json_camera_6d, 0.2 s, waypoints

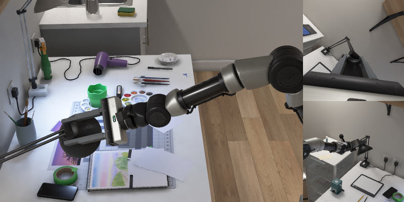R -237 88 1403, -94 23 24, -16 -95 26, 52. Camera 2051, -2 -84 -54
{"arm": {"position": [-0.237, 0.088, 1.403], "rotation": [-0.291, -0.208, -0.934, -0.162, -0.951, 0.263], "gripper": 0.052}}

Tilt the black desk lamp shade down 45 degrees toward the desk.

{"arm": {"position": [-0.242, 0.088, 1.403], "rotation": [-0.145, -0.299, -0.943, -0.029, -0.952, 0.306], "gripper": 0.036}}
